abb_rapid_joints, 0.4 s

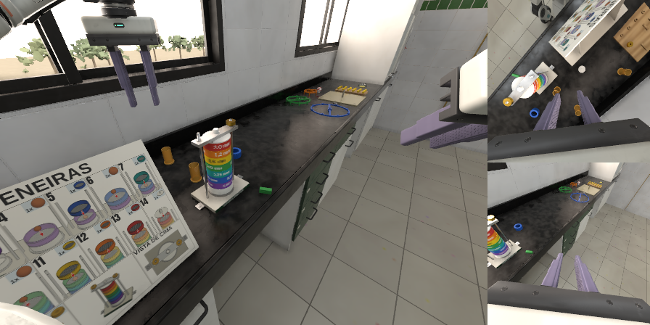R joints 129 41 -93 117 -98 77 68, 511 -102 1227, 73 16 -67, 21 -98 0, 30. L joints 136 49 -116 55 -72 114 -138, 479 467 1222, 0 0 -100, -62 79 0, 42. Torso joints 377. Base. Head 25 34. Camera 150 38 1364, 75 35 -57, 43 -90 0
T_ROB_R: MoveAbsJ [128.6,40.9,-92.7,117.1,-97.6,76.7,68.3], vmax, fine, tool0;
T_ROB_R: g_MoveTo 30.0;
T_ROB_L: MoveAbsJ [135.9,49.0,-116.2,55.2,-71.7,114.4,-138.4], vmax, fine, tool0;
T_ROB_L: g_MoveTo 42.1;
Set_torso [376.6];
Set_base [0.0,0.0,0.0];
Set_head [25.3,34.4];

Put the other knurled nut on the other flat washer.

T_ROB_R: MoveAbsJ [128.6,40.9,-92.7,117.2,-97.7,76.7,68.4], vmax, fine, tool0;
T_ROB_L: MoveAbsJ [135.9,49.0,-116.2,55.3,-71.7,114.5,-138.3], vmax, fine, tool0;
Set_base [-18.9,-1.3,13.1];
Set_head [25.1,34.4];
